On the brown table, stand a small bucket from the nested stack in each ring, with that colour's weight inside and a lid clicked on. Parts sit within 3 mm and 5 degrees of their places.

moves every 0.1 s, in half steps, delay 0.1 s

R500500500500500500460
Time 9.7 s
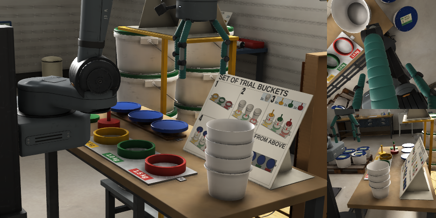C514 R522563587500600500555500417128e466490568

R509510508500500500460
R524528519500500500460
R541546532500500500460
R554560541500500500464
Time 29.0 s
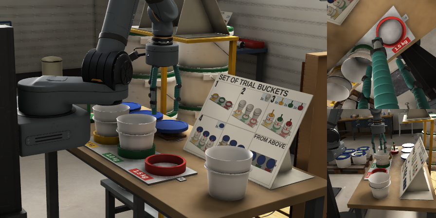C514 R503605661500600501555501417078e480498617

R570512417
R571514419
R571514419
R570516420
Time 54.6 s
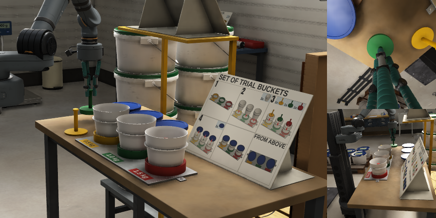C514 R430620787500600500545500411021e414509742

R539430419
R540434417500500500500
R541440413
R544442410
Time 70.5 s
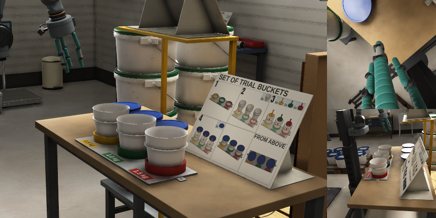C514 R412595791523595519545506411057e357490746

R527510497500500494500
R539516495498502493500
R554524495498502490500
R565528494499500486500
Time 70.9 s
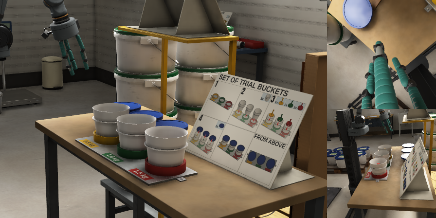C514 R419598790527595518545504411057e361491748

R573534491501500484500e548512530
R579540488501500484500e557514533
R582546488501498484500e565520530
R580550486504496484500e572526525
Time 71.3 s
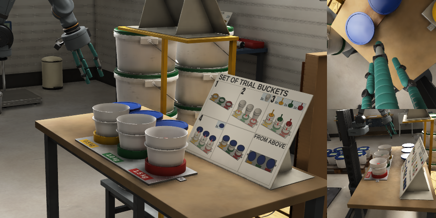C514 R434607788536591518545500411057e371493754

R576552485506496484500
R569554487509496484500
R560554490512494484500e581544506
R548556492516494485500e584550500
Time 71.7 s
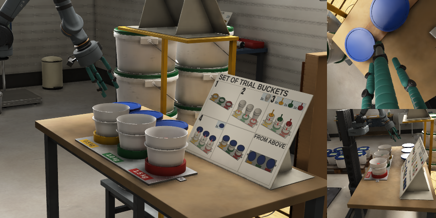C514 R449619786545586524548500412057e388501758

R533556500521494489500e582558491
R517552505525494490500e577564478
R505546510528494490500e571568470
R495536514531496490500e559570465
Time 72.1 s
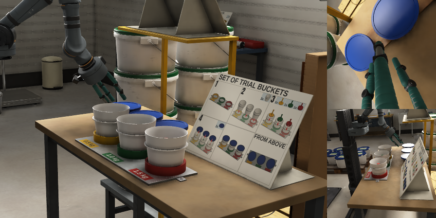C514 R455631786549577540553510416057e405513756

R488526519532496491500e549572461
R481516521534498493500e545572457
R477506519535500491500
R473498524536500493500
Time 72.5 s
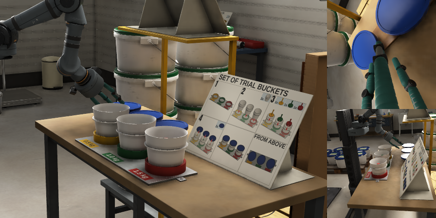C514 R453635789553563557555525420057e417528749

R475490518534500493500
R478484512531502493500
R481482512527502492500
R485482511522502493500
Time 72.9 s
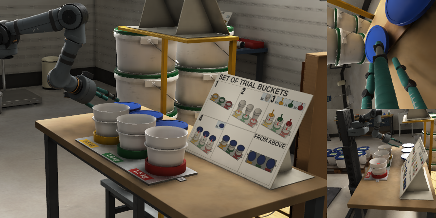C514 R447633793557545569556541428057e421541740

R486484506517502496500e497530476
R489488503511502497500e495522482
R494494503507500498500
hold
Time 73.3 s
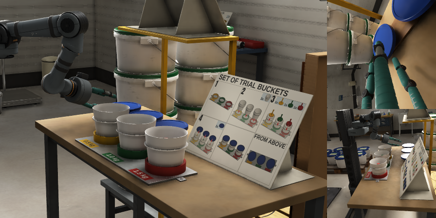C514 R445630795560535572556546431057e421548735

R500500500501500499500
hold
R499500501500500500500
R501502501
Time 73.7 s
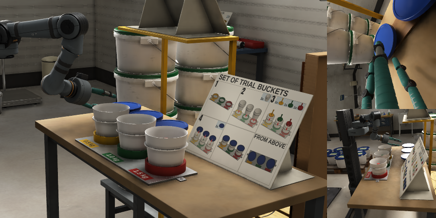C514 R445630795560534573556547432057e422549735

R507516504
R513530509
R519530518
R521524522
